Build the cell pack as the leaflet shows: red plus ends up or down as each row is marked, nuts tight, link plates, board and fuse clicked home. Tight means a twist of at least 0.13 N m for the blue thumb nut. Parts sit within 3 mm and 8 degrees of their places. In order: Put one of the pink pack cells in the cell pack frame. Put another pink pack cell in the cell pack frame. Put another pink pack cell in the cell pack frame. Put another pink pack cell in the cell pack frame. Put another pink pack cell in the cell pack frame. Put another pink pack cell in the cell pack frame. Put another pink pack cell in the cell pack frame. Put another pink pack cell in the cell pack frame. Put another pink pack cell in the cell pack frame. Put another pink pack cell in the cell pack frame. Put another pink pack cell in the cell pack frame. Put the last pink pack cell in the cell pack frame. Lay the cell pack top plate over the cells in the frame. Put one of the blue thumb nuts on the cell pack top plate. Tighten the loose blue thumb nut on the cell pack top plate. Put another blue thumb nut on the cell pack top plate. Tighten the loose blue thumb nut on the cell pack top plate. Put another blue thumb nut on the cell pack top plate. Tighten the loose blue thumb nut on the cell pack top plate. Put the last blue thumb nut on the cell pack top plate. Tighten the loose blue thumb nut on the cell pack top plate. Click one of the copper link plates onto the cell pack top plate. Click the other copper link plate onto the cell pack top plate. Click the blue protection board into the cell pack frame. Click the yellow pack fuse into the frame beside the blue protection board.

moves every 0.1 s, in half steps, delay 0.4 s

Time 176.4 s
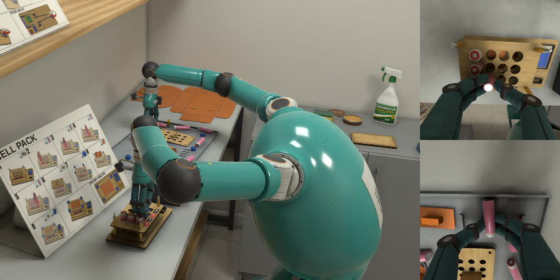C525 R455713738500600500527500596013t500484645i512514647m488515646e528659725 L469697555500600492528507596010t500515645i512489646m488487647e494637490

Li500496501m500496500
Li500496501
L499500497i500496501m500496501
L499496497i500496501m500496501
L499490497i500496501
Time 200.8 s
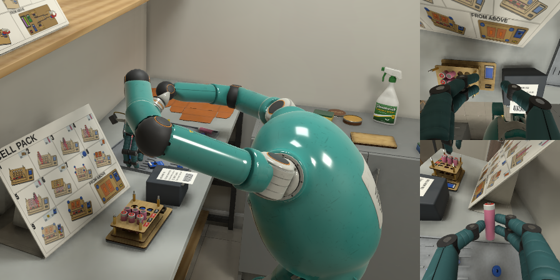C525 R449689651456547423410471533013t500484645i512515646m488514647e539674730 L459676595500600491528508596037t500527646i512473646m488473647e478626528

R519492485475502498500 L508470604
R509496492487500500500 L506484584
L504498558
R499500497 L501508530
L499512510
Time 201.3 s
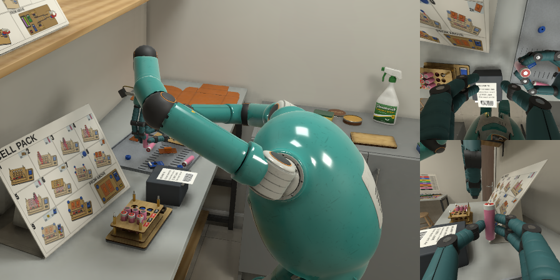C525 R461683641451505413413497549013t500484645i512515646m488514647e552692731 L461667625499600492528508595037t500527646i512473646m488473647e479623559

hold
hold
L500500500
hold
hold
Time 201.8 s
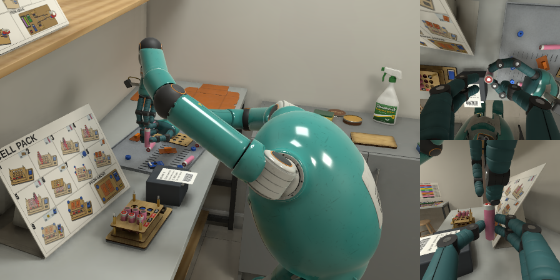C525 R462682640450500413413500550013t500484645i512515646m488514647e553696730 L462666639498600492529508595037t500527646i512473646m488473647e484623574

L500504500t500496500i500504500m500505500
L501510498t500495500
L499516497t500495500i500504500m500505500
L498518499t500495500i500504500m500505500
L500518500t500495500i500504500m500505500
L500516500t500495500i500504500m500505500
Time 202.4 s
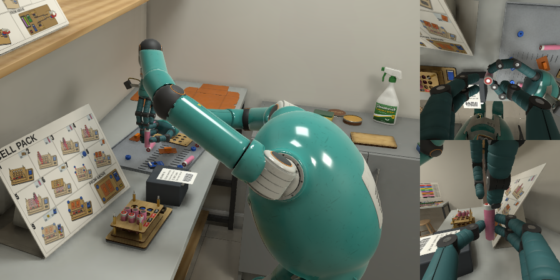C525 R462682640450500413413500550013t500484645i512515646m488514647e553696730 L462667639498600492529508595033t500526646i512475646m488475647e483624573

L500510500t500495500i500504500m500506500
L500504500t500495500i500504500m500506500
Lt500495500i500504500m500506500
Lt500495500i500504500m500501499
Lt500499500i500504500m500500499
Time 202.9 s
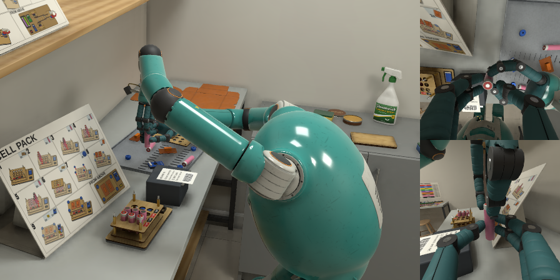C525 R462682640450500413413500550013t500484645i512515646m488514647e553696730 L462671639498600492529508595019t500518645i512481646m488482647e482626572

Li500504500
Lt500497499i500501500m500504499
Lt500492497i500503498m500507498
Rt500507497i500495498m500494498 Lt500490496i500504498m500508498
Rt500502499i500498499m500498499 Lm500507498
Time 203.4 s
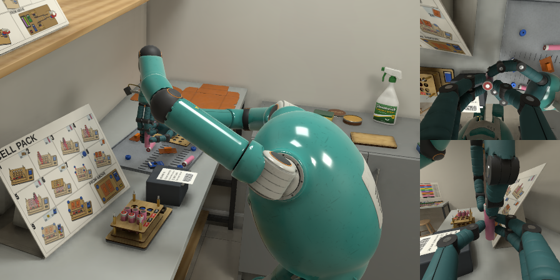C525 R462682640450500413413500550013t500484645i512515646m488514647e553696730 L462672639498600492529508595012t500514646i512485647m488485647e482626572

Rt500499500i500501500m500501500 Lt500492497i500505498
Rt500498500i500502500m500502500
Rt500497500i500503500m500503500 Lm500507498
Rt500498500i500502500m500502500
Rt500499500i500501500 Lm500508497
Rm500501500 Lt500491496i500506498
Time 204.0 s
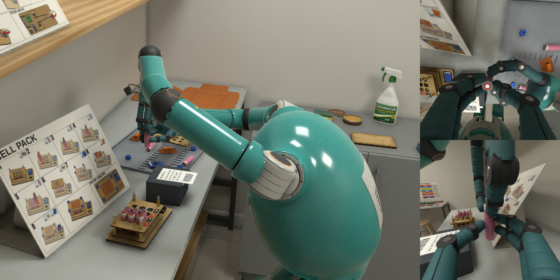C525 R462682640450500413413500550016t500483645i512516646m488516647e553696730 L462672639498600492529508595009t500512645i512486646m488486647e482626572

Rm500501500
R503500505t500499500 L497500495
R505500510 L495498490
R509502518503500499500i500501500 L492498479
R510502528507500498500 L493498464m500508497e491492463
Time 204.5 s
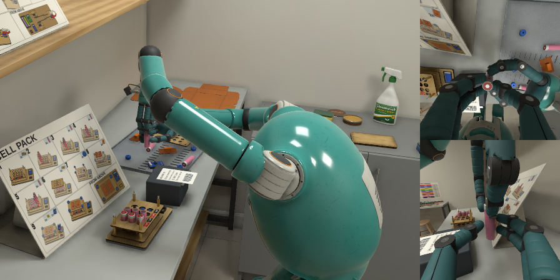C525 R462682640450500413413500550020t500481645i512518646m488518647e553696730 L462672639498600492529508595009t500512645i512486646m488487647e482626572

R509504545515500494500 L496496442t500490496i500507498e488488435
R506506559525498489500 L500496422e485488415
R499508567537496485500 L507498401m500509497
R495510574545496483500e503394524 L513500389500500500500i500507497
R493510580550496481500e494402513 L517498382
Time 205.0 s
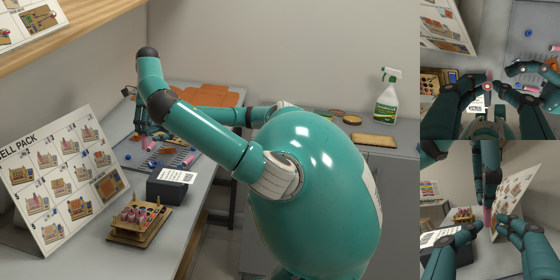C525 R464683645450504413413499550022t500480645i512519646m488519647e556694731 L460671632498600492529508595008t500512645i512486646m488487647e480625567

R492510584553494479500e482424503 L520498380
R489510585553494479500e472440497 L519496382
R490514583551494479500 L518502380
R490508583551494479500 L520498380e538506388
R491510579552492477500 L521500385e545506395
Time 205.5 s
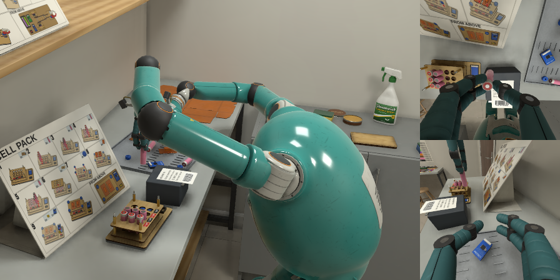C525 R464686665457543421411495545022t500480645i512519646m488519647e559672737 L463671604497600493529508595008t500512645i512486646m488487647e478623538

R490516570552492477500 L516506400e544512411
R489524560552490477500 L511514420
R490528543552490477500 L509520446
R492532525550490476500 L505528470
R495534509545490479500 L502534488
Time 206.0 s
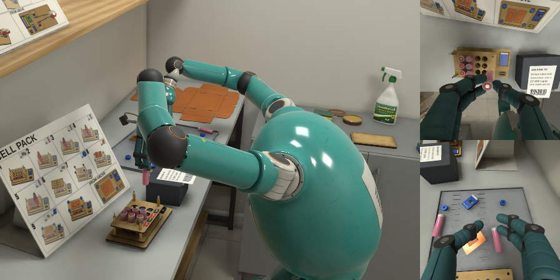C525 R462690689476582449407495536022t500480645i512519646m488519647e549660735 L469671572497600493529507595008t500512645i512486646m488487647e486625507

R496532499538492481500 L501536498
R497524495528494486500 L500534500
R497516495518496491500 L500530500
L500520500
L500512500
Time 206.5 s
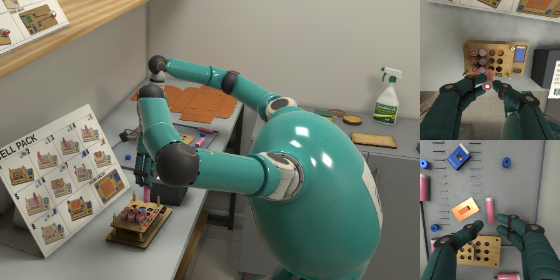C525 R461698698499599488403502526022t500480645i512519646m488519647e533658728 L470678562498600493529508595008t500512645i512486646m488487647e493629495

L500506500
hold
hold
R501508498 L500502500
R499516497501498503500
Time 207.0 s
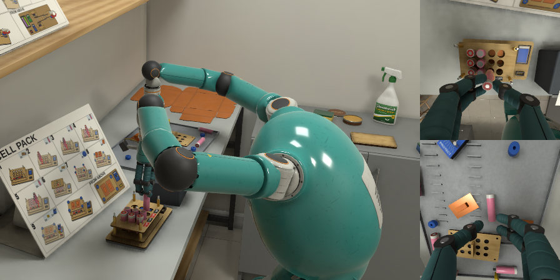C525 R461701698505600499403505524022t500480645i512519646m488519647e527658724 L470684562498600492529508595008t500512645i512486646m488487647e492632494

R499526496503496505500 L499506502501500498500
R497530495502496507500 L499510502
R497532495 L500510500501500498500
R499530497499498504500 L500510500
R501526498 L500512500
R500522500 L500512500
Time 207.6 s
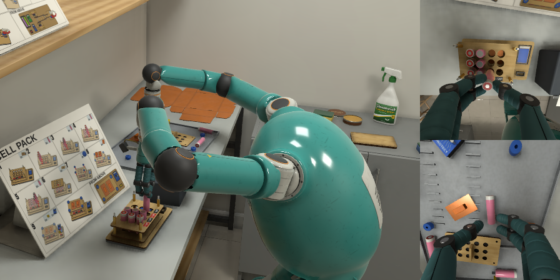C525 R461704697503600500403503522022t500480645i512519646m488519647e528660724 L470685562498600493529507595008t500512645i512486646m488487647e492632494

R500518500 L500508500
R500512500 L500506500
R500506500
hold
hold
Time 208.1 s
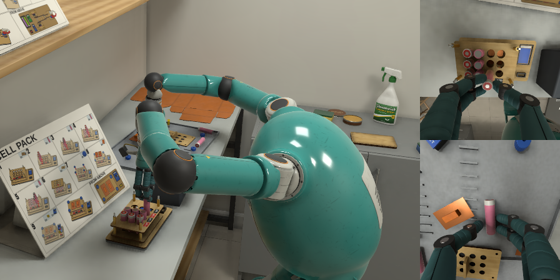C525 R461712697500600500402500521022t500480645i512519646m488519647e529663725 L470688562499600493529507595008t500512645i512486646m488487647e491633494

Rt500504500i500496500m500495500 L500508500
L500518500
Ri500496500m500494500 L500526500e499500502
Rt500505500i500495500m500494500 L497530501
R500502500t500499500i500495500m500494499 L497524501500500500500
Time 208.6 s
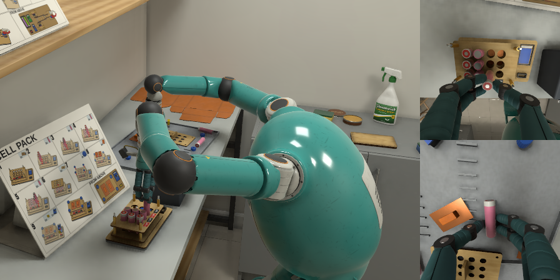C525 R461713697500600500402500521022t500480645i512519646m488519647e529664725 L470689562499600493529507595008t500512645i512486646m488487647e491634494

Rt500502499i500499499m500497498 L500516500
Rt500506497i500496498m500494497 L500508500
Rt500511496i500494497m500493497
Rt500512496i500493497m500492497
Rt500511496
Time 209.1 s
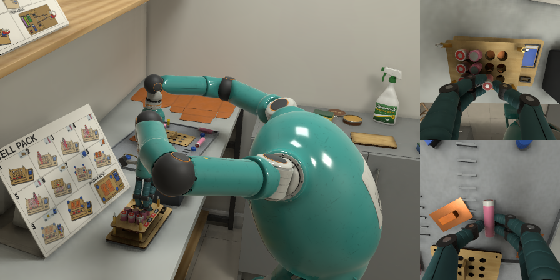C525 R461713697500600500402500521015t500482646i512515647m488514647e529664725 L470696562500600493529507595008t500512645i512486646m488487647e491635494

hold
R498496499
R498490499
R500476500492502504500
R502462501482504509500
R504446495472506516500
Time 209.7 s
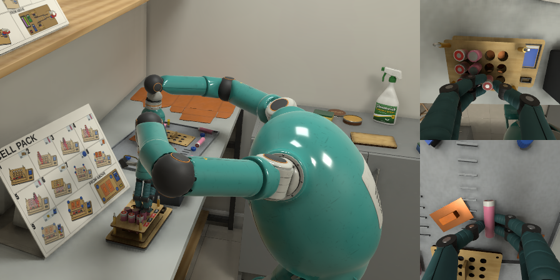C525 R461713697500600500402500521014t500484645i512515646m488514646e529664725 L470696562499600493529507595008t500512645i512486646m488487647e491635494

R505434485462508519500e550480529
R506428468455510521500
R505424451448510523500
R505420439446508524500
R507424433446508523500
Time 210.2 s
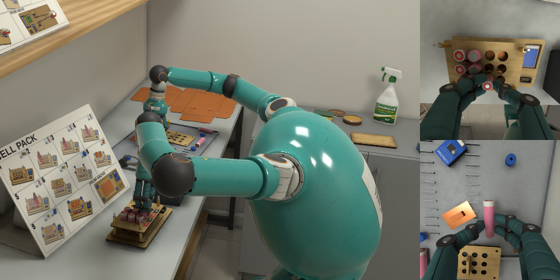C525 R461703695491598484403495525014t500484645i512515646m488514646e534662728 L470696562499600493529507595008t500512645i512486646m488487647e491635494

R506432428445508522500
R505442426443508521500
R505462420443506519500
R505486413445504520500
R504514409443502519500
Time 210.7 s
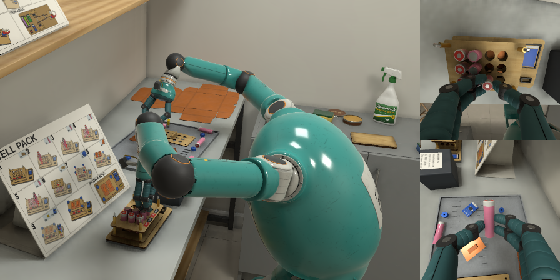C525 R461682679468576444408489538013t500484645i512515646m488514646e547659734 L470696562499600493529507595008t500512645i512486646m488487647e491636494

R504534409443502519500
R502540416448504517500
R502534429458502514500
R501520458476500509500
R501508485
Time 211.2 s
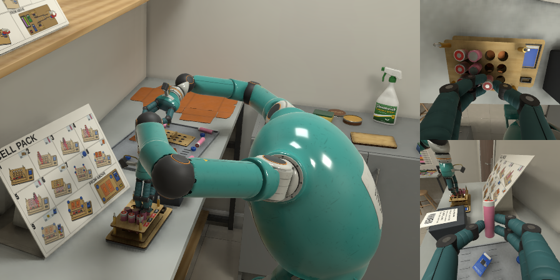C525 R462677655454532417412494547013t500484645i512515646m488514646e554670737 L470696562499600493529507595008t500512645i512486646m488487647e491636494

hold
hold
hold
Re502490501
Re502472507
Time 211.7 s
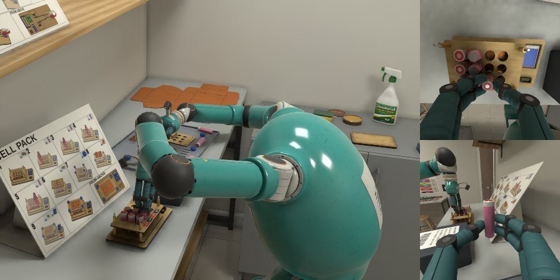C525 R462682643451506413413499549013t500484645i512515646m488514646e553693732 L470696562499600493529507595008t500512645i512486646m488487647e491636494

Re502458513
Re499456515
Re498456512
R501500498e499460510
Re498462508
